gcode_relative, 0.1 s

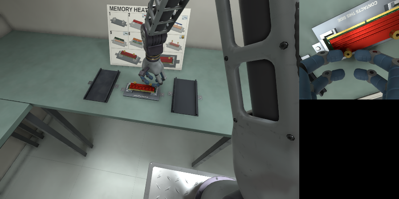R 738 271 38, 0 0 -100, 37 93 0, 17, tips 19 -16 130, 18 16 130, -18 15 130, -18 -15 130. Camera 272 203 546, 58 10 -81, 17 -98 0

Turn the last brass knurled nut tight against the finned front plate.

G91 G1 X-0.1 Y4.4 Z-0.1 A0.0 B0.0 C12.6 S16.9
